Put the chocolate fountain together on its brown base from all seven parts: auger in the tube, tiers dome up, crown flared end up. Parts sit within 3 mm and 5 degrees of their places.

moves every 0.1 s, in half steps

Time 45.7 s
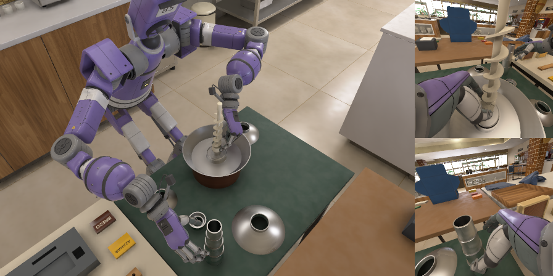C547 R489706346565574514520500402077t515501624i521593625m504593625r488593622e390680405 L505707434450581469439492579012t516474624i516437625m506455562r490457556e545665537

Li507536481
hold
Lt505465486i506532485
R503502500 Lt502485496i503514496
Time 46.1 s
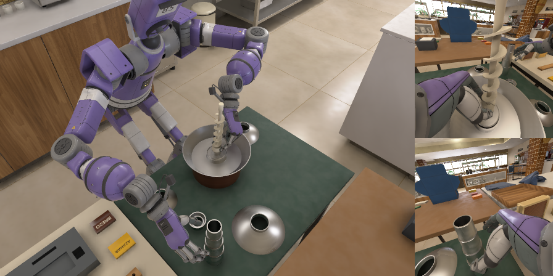C547 R489706346565574514520500402077t515501624i521593625m504593625r488593622e390680405 L505707434450581469439492579013t517474624i515437625m506455562r490457556e545665538

R506504499 Lt499500500i501500500
R512512501 Lt499501500i500499500
R519520502 Lt499501500i499499500
R526528505 Lt500501500i500498500
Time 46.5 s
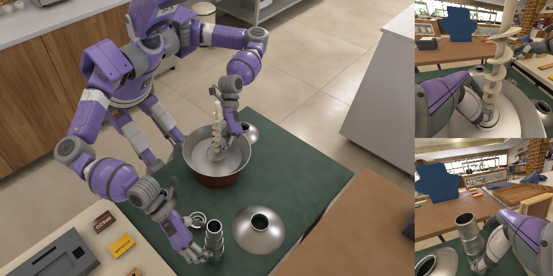C547 R492709347566574514520500402077t515501624i521593625m504593625r488593622e392682405 L505707434450581469439492579017t516477624i515434625m506455562r490457556e545665538

R531532506 L502498501t500504499i500496500m500500501
R529530505 L506490505503500500500t500509499i500489500m500501505r500502504
R523526503 L514478508t499510500i499488500m500502507r500503506
R516518502 L527464518500500500500t499506500m500502507r500503507
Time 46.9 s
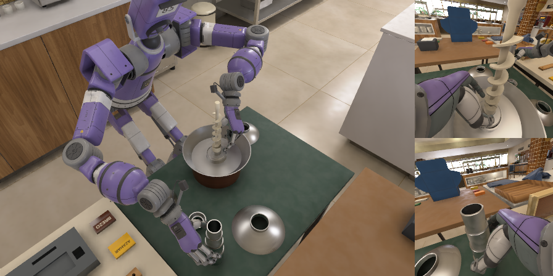C547 R498715347565574514520500402077t515501624i521593625m504593625r488593622e397685405 L507704435450581470439491578031t515486624i515423625m506457568r490459561e545663538

R510514503 L536456528m500500506r500501506
R508508503 L539460538m500499504
R506506502 L540472543i500499500m500499503
L529486535499498502500
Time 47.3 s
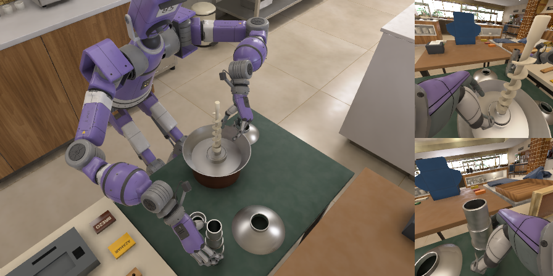C547 R499716348565574514520500402077t515501624i521593625m504593625r488593622e398686405 L515697443450581469438492578033t515487624i515421625m506456574r490460565e546660548

L515494519
L505498506
L502500501
hold
R500500500
Rt500504500i500497500m500498500r500499500
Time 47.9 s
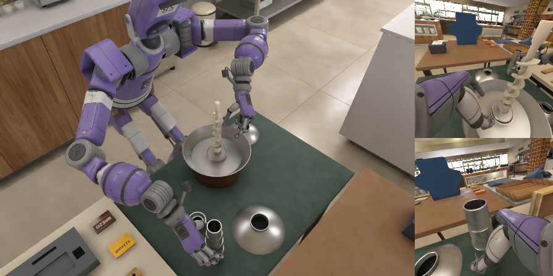C547 R499716348565574514520500402077t515501624i521593625m504593625r488593622e398686405 L516697445450580468438492578033t515487624i515420625m506456574r490460565e546660552

Rt500509500i500492500m500493500r500493500
Rt500514500i500487500m500488500r500488500
Rt500513500i500487500m500488500r500488500
Rt500512500i500488500m500488500r500488500
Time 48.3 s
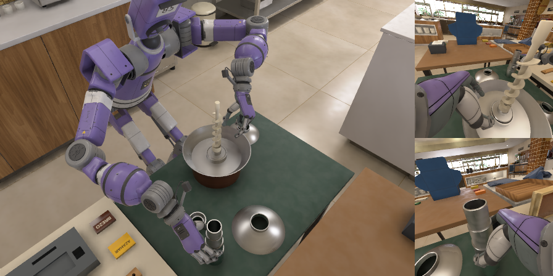C547 R499716348565574514520500402051t515514624i521579625m504581625r488581622e398686405 L516697445450580468438492578033t515487624i515420625m506456574r490460565e546660552

Rt500503500i500498500m500499500r500494500
Rt501520497i500490499m500496499
Rt503537490i499481496m500491497
Rt504543485i499477494m500488496r500493499
Rt504541486i499476494m500487497
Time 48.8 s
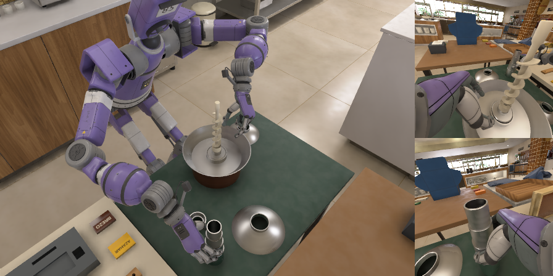C547 R499716348565574514520500402047t516518624i521578625m504580625r487577622e398686405 L516697445450580468438492578033t515487624i515420625m506456574r490460565e546660552

Rt504543484i499472493m501483496
Rt503543484r501493499
Ri499473493r501493499
Rt501542485i499475494m501485497 L502500501t500501500i500498500
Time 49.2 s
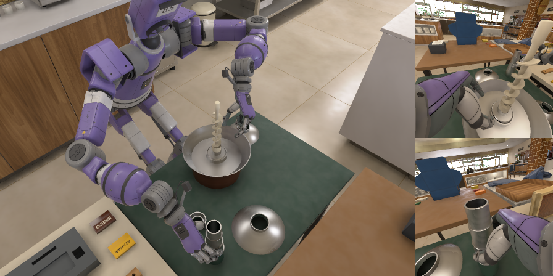C547 R499716348565574514520500402046t517517625i521577625m504579625r487575622e398686405 L516697445450580468438492578033t515487624i515420625m506456574r490460565e546660552

R500498500t500540486i499477494m501486497 L505500506t500507500i500492500
R500496500t500538488i499478495m501487498 L512500517t500512500i500487500
R500482500t499536488i499479495m501488497r501495499 L528504542496496502500t500511500
R500466500t499535489i500480495 L543512569492492504500e491510589
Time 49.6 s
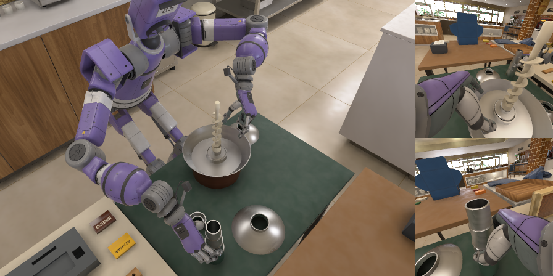C547 R499716348565575514520500402046t516517625i521577625m504579625r487575622e398686405 L518697448450580467437492577050t515497624i515408625m506456574r490460565e546660557

R500440503t500534490i500481496m501488497 L553522589489490504500e483514611
R499420507500498500500 L555530596489490504500e473516623
R499404517500494500500 L555536598489490504500
R500392530498488499500 L554534597489492504500
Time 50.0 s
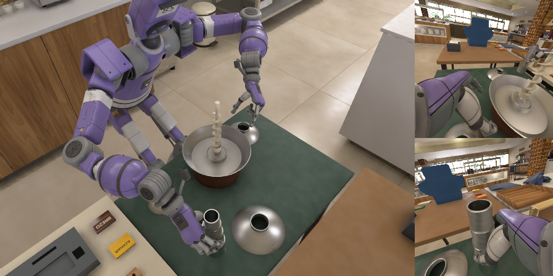C547 R499701349565574515522500402047t515516624i522576625m504579625r488575622e398681403 L530702467450575457432496573053t515500624i515407625m506456574r490460565e541664581

R501394544500484500500 L554536597489492504500
R502394552501482498500e496460492 L555538598489490504500
R503402561501480498500 L550544592491490505500
R501406567500478500500 L543550581492492504500
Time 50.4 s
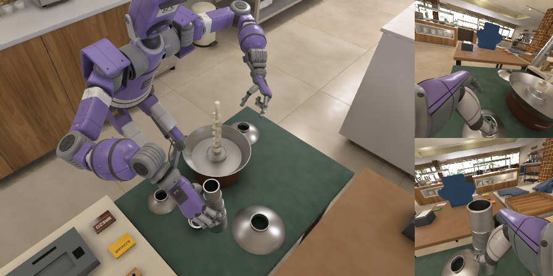C547 R500680360563574522533500406047t515516624i522576625m504579625r488575622e397674402 L540710486451570449427499569053t515500624i515407625m506456574r490460565e530665600

R502408572500478500500 L522554550496494502500
R504410574500478500500 L497554510
R504412574500478500500 L486540489500500500500
R504410574500478500500 L489522489
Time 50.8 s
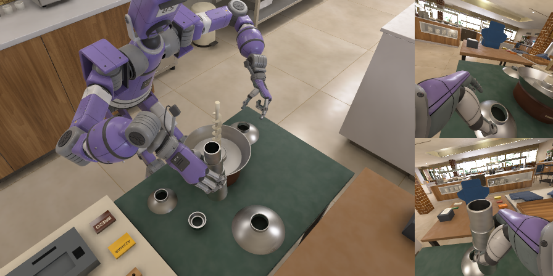C547 R500661375559574532548500412047t515516624i522576625m504579625r488575622e399668401 L542720491452569446425500567053t515500624i515407625m506456574r490460566e528666602

R504412574500478500500 L494506495
R505412575500478500500e530460498
R504414574500478500500 L500500500
R504412574500478500500
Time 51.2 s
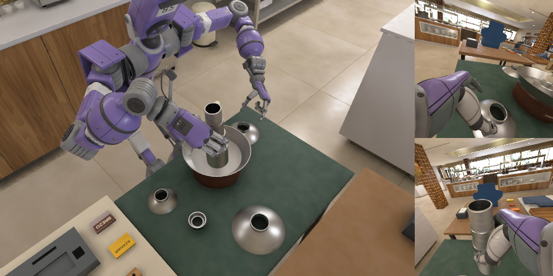C547 R501644391553574540561499420047t515516624i522576625m504579625r488575622e406660400 L541721491452569446425500567053t515500624i515407625m506456574r490460566e529666602

R504414576500478500500
R504418579500480500500
R503428588500480500500
R503440594500482500500
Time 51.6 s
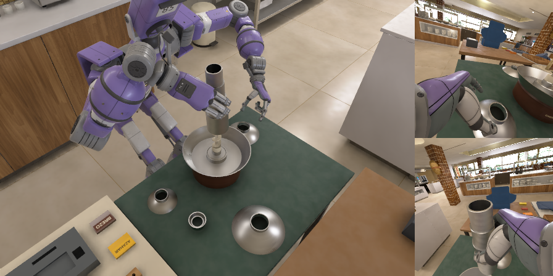C547 R501627408547574547572499430047t515516624i522576625m504579625r488575622e414652401 L541721491452569446425500567053t515500624i515407625m506456574r490460566e529666602

R504458602500484500500
R505480605502488501500e522478507
R503502588
R503518565t502535490i498481496
